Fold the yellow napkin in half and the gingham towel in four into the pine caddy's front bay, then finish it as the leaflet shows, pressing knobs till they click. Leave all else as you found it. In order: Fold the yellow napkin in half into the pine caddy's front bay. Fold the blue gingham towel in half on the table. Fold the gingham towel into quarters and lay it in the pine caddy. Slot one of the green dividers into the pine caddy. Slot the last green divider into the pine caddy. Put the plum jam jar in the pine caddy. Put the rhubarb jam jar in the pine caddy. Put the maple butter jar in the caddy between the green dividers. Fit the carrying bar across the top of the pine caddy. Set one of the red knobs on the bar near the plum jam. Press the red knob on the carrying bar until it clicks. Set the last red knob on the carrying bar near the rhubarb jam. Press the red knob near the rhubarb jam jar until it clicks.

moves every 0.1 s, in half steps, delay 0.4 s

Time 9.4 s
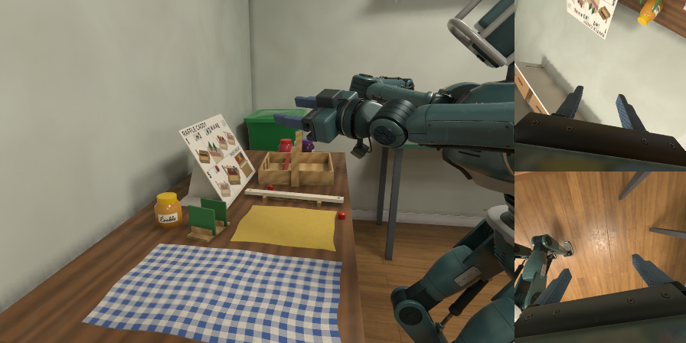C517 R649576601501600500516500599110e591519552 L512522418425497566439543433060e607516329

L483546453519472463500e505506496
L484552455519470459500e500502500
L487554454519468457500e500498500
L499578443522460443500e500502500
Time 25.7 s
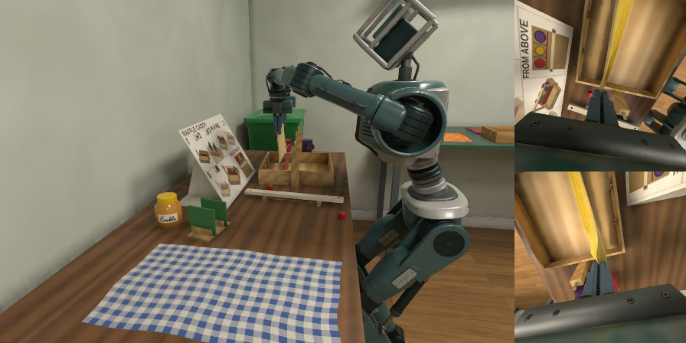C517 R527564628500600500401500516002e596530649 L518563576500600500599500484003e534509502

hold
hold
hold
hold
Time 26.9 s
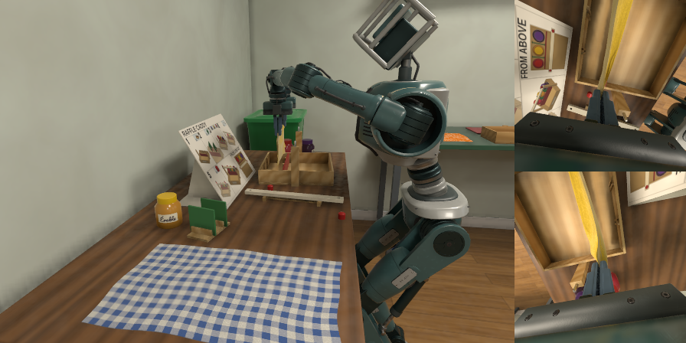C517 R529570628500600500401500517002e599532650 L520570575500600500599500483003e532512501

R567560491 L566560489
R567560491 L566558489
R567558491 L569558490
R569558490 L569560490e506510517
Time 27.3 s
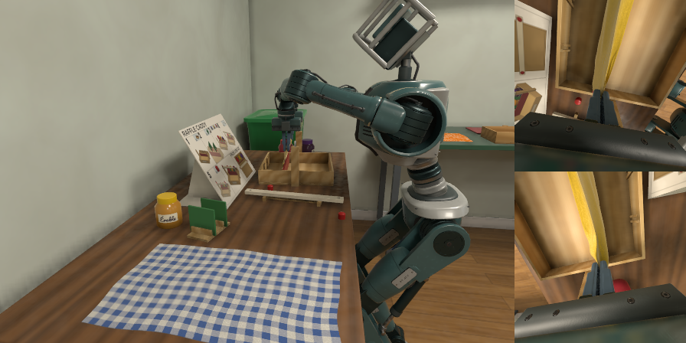C517 R540585626500600500401500516002e610537653 L532585573500600500599500484003e531514499

R569560490 L569560490e510508522
R567560491 L566558489
R559552492 L560552489
R549542493 L550542491e504526518
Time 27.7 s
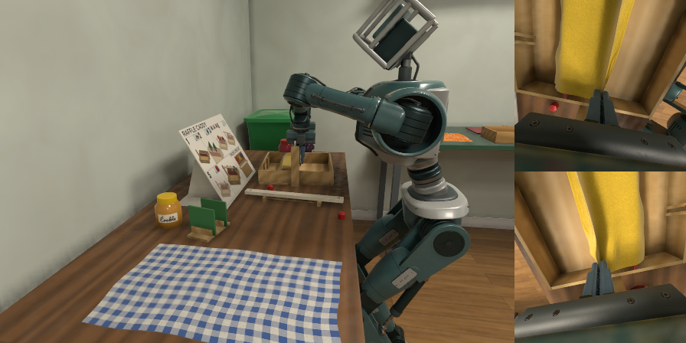C517 R555597623500600500401500516002e624538653 L546597571500600500599500484003e531517501

R528524496502500499500 L528526494
R510508498 L510508498
hold
hold
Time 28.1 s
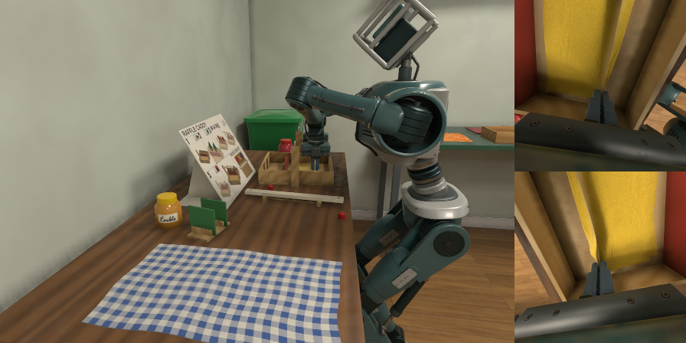C517 R567608621499600499401500516002e634538652 L558608569499600500599501484003e532521506

R500500500499500498516 L500500500500500500515
hold
hold
hold
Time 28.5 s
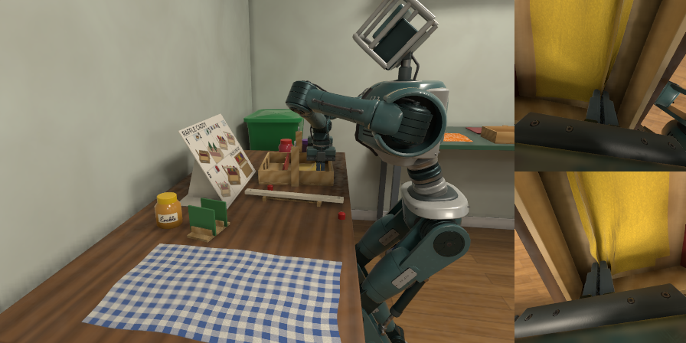C517 R568609621500600500401500516002e635538652 L560609569500600500599500484003e532522506

L500498500
R508482499 L506480500
R516458498 L516458498
R515428495 L515430495
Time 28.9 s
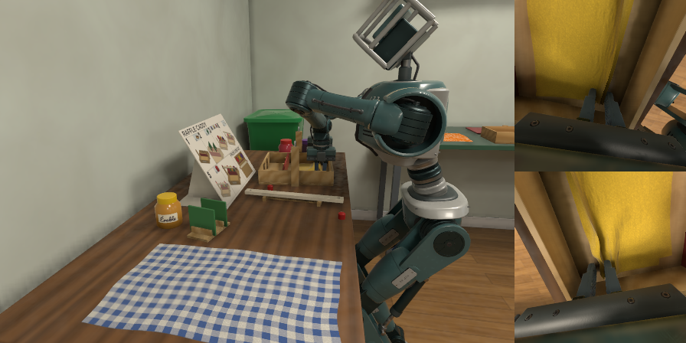C517 R568609621500600500401500516018e635538652 L560609569500600500599500484018e532522506

R505408492500500500540 L504408492499500498540
R488400483500500500540 L486398479499502498540e494448460
R474402469500500500535 L471402466500502500540e490446444
R464408458500502500500 L460408455500502500532e486454431
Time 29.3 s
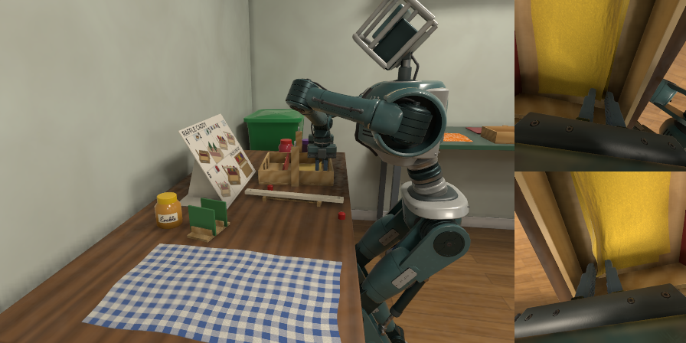C517 R571601621500600500401500516018e638537651 L562601568500600500599501484018e533517505

R459414451 L453414447e485462424
R452422445499502498500e398478501 L448424440500502500500
R446432439497502499500 L442434434
R440444434 L437446425498502501500
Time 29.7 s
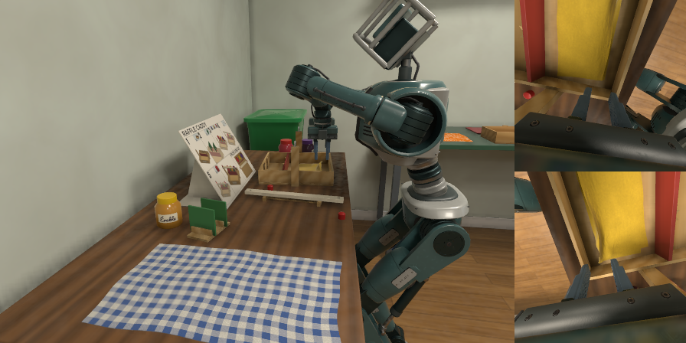C517 R567583616499600500401499516047e630536653 L558583563500600501599500483041e530507493

R438456429500502500500 L432454423498504501500
R437468425500502500500 L428466420e495498408
R434476424 L428476418e497502410
R434484424498502501500 L427486416500502500500e500510413
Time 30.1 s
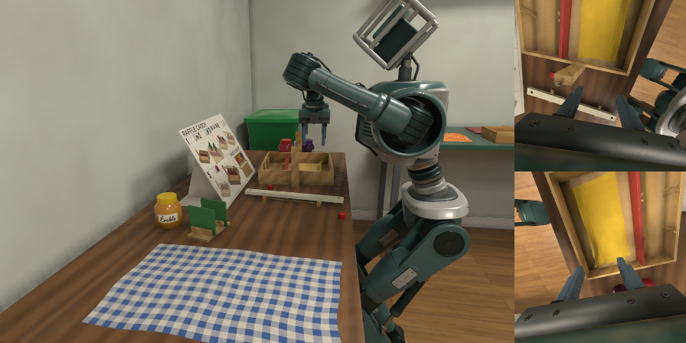C517 R557567605500600500402500518059e608531652 L546567550500600501598500482059e527502475

R432490425 L427492416e504516416
R432496425500502500500 L427496416498502501500e507520421
R434498424500502500500 L425498416498502501500e510522426
R434502424 L424502415e512524432
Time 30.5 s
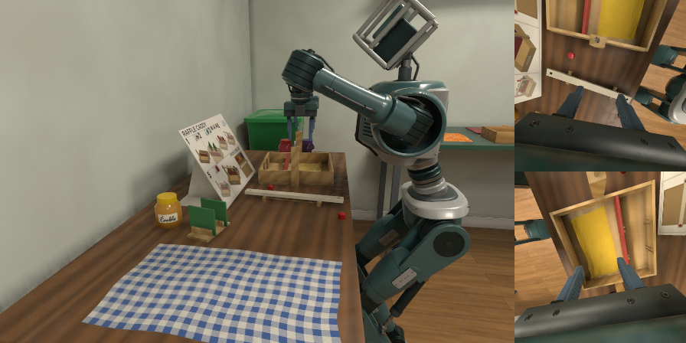C517 R541560587500600500402500520059e586526644 L529560531500600501598500480059e527503455

R432506425498502501500 L426506414500502500500e514524438
R434512424 L427512416e514526444
R435518426500504500500 L428518418498502501500e514526450
R436528428 L428526420e512528457
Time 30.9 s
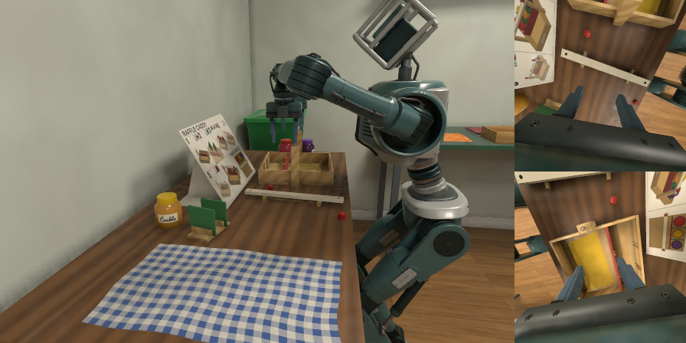C517 R527560571500600500402500521059e568523631 L514560513500600500598500479059e528507439

R436536429 L429534421e512528462
R439546431498502501500 L432544423500502500500e509530467
R440554434 L435554426e507532472
R447560441499502503500 L441560432499502503500e503532480
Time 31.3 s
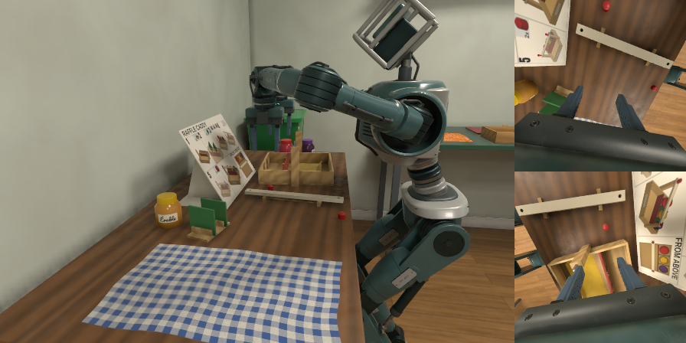C517 R513564556501600501403501523059e556523615 L498563496500600500597500477059e531513428

R454562449499502503500 L449560442499502503500e503530484
R469544469 L468542465e501520491
L486518486
R498502501
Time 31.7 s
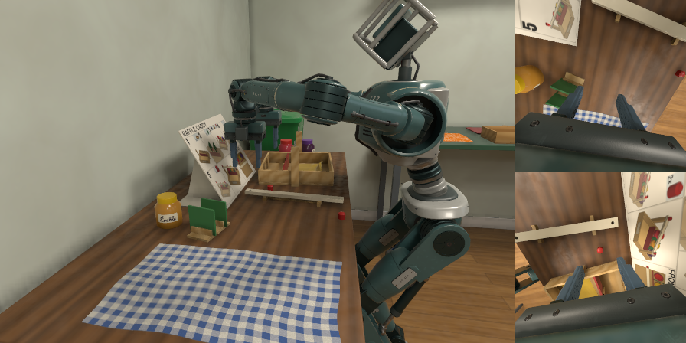C517 R501574542501600500403501524059e548527599 L485574480501600500597499476059e533520422

hold
hold
B500502500
B499504500
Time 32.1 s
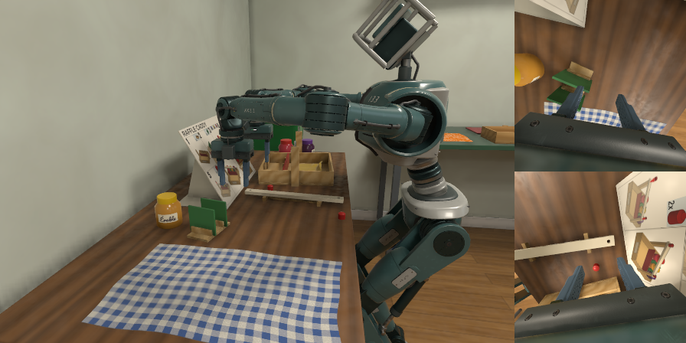C517 R497580538500600500403500525059e546530594 L480580475500600500597500475059e533522421

B499507500
B499510500
B498514500
B497517500
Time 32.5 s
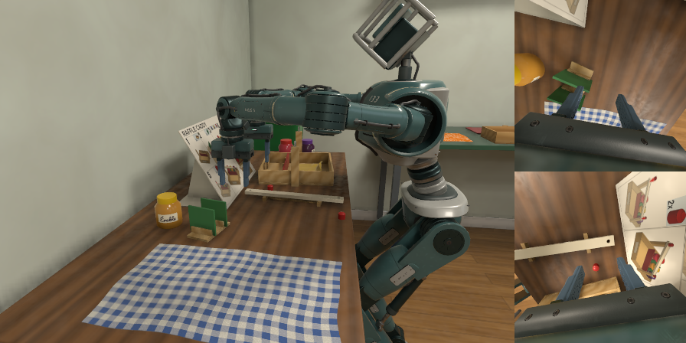C517 R497580537500600500403500525059e546530594 L480580475500600500597500475059e533522420

B497520500
B497523500
B497526499
B497528499
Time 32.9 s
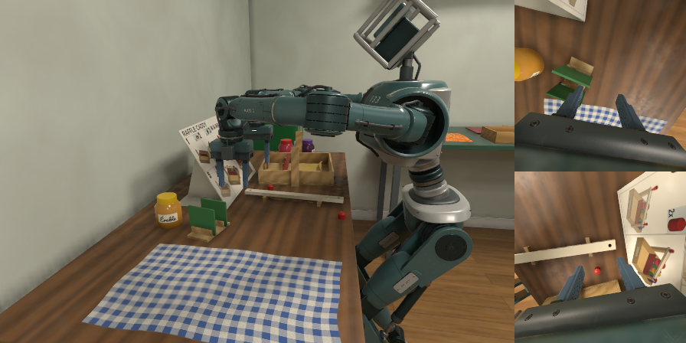C517 R496580533500600500403500525059e546530588 L480580470500600500597500475059e532522415

B496530500
B496533500
B496535500
B495536499
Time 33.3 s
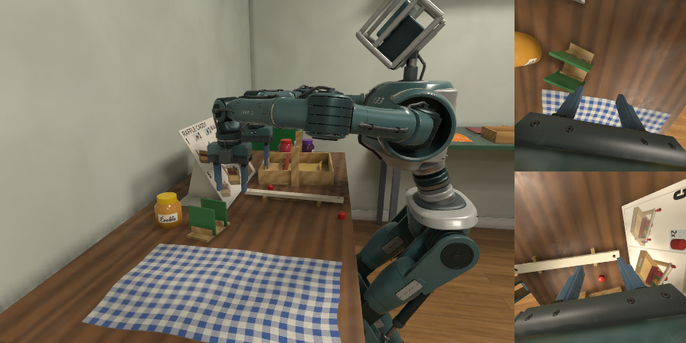C517 R495580523500600500403500525059e545530578 L479579460500600500597500475059e531522404

B495537499
B495539499
B495540500
B495540500
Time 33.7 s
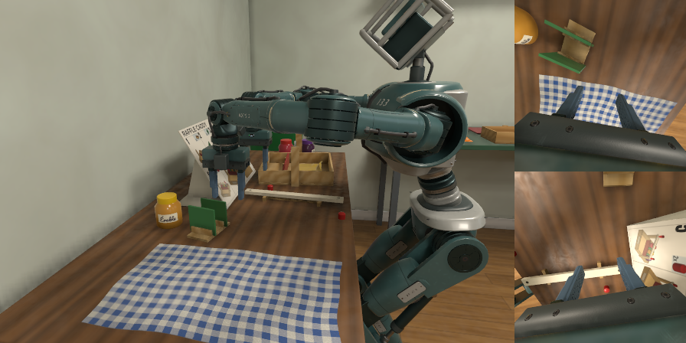C517 R494580507500600500403500525059e543530563 L477580444500600500597500475059e530522390

B495540500
B495541499
B494540499
B494540500
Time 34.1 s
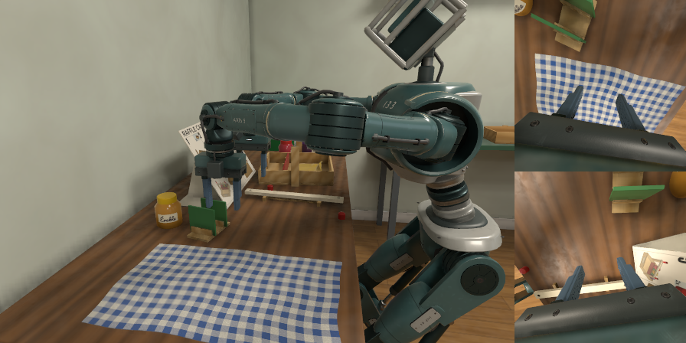C517 R492580492500600500403500525059e542530547 L476580430500600500597500475059e528522373

B495539500
B496538500
B496537499
B495535499
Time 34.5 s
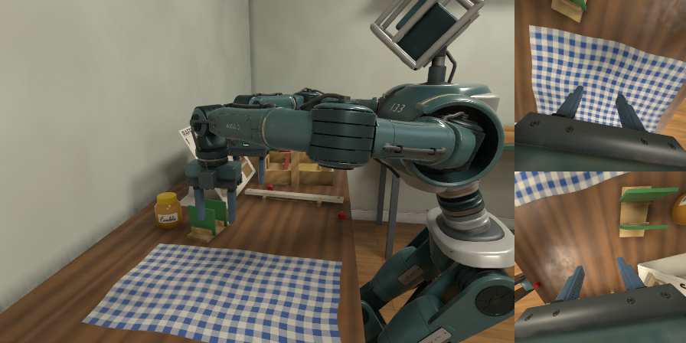C517 R491580473500600500403500525059e540530530 L474580411500600500597500475059e526522356

B495533500
B496531500
B496530500
B497527499
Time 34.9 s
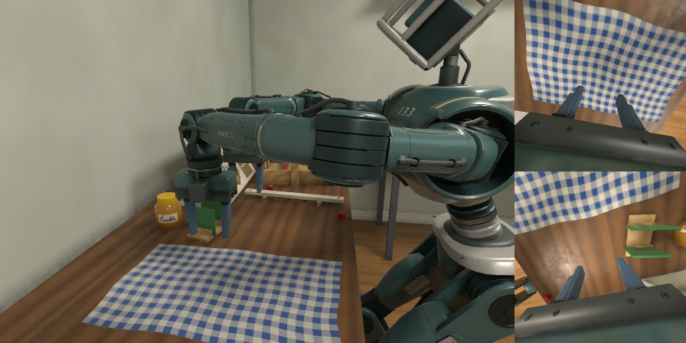C517 R489580458500600500403500525059e539530514 L472580396500600500597500475059e524522341

B497524500
B497521500
B497518500
B498515500
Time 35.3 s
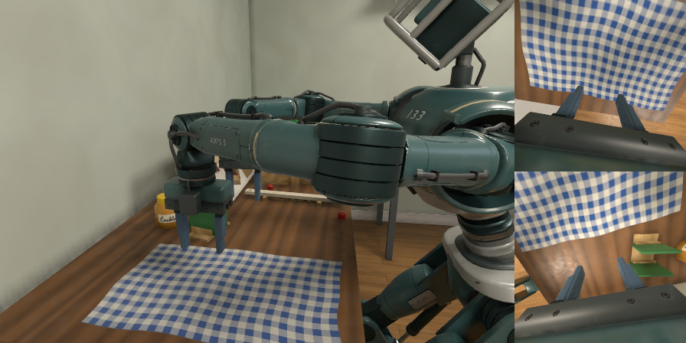C517 R488580446500600500403500525059e538530501 L471580384500600500597500475059e523522328

B499512500
B499509500
B499506500
hold
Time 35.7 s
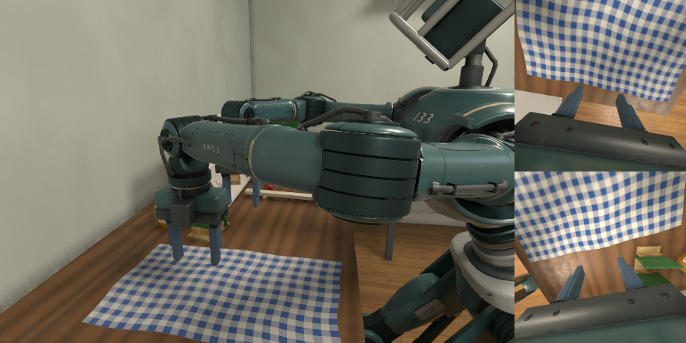C517 R487580437500600500403500525059e537530494 L470579375500600500597500475059e522522320

hold
hold
hold
hold
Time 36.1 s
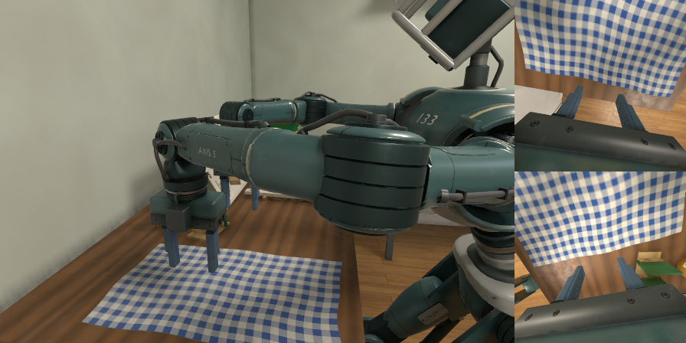C517 R487580434500600500403500525059e536530491 L470580372500600500597500475059e522522317

R497536499 L503536497
R495572498500498500500 L505572496500498500500
R493596498 L504598494
R493600498500498500500 L505600496500498500500
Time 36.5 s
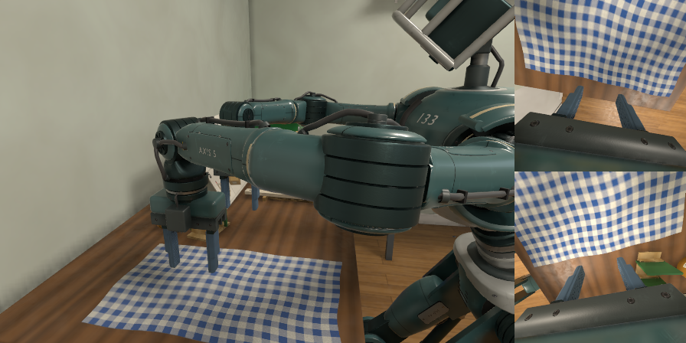C517 R487580435500600500403500525059e536530491 L470580372500600500597500475059e522522318

R496598499e499546492 L505598496500498500500e494534502
R497590499e500540489 L503590497e495528508
R499566498 L500566500e493522509
R500544500 L500544500e496514506
